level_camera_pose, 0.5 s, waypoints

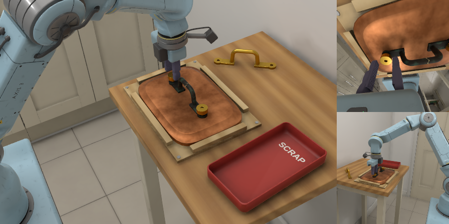R -37 645 853, 0 100 0, 46 0 -89, 33. Camera 709, -6 67 74, 100 8 0
R491661463500600500546500411033

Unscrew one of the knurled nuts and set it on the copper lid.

R488659463500600500490500401032
